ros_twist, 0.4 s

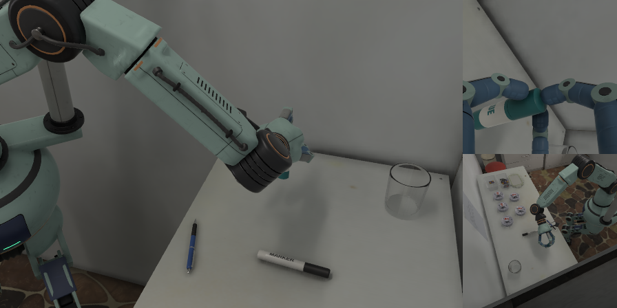R 216 597 154, -65 66 -39, 47 74 48, 18, tips 0 -21 132, 9 5 131, -17 10 132. Camera 855 135 671, -72 37 -59, 46 89 0

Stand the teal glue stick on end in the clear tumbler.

twist: {linear: {x: 0.133, y: 0.192, z: 0.063}, angular: {x: -0.04, y: -0.16, z: -0.58}}
gripper: {position: 0.003}
thumb: {thumb_x: 0.000, thumb_y: 0.005, thumb_z: -0.003}
index: {index_x: -0.004, index_y: -0.002, index_z: 0.000}
middle: {middle_x: 0.007, middle_y: -0.005, middle_z: -0.003}
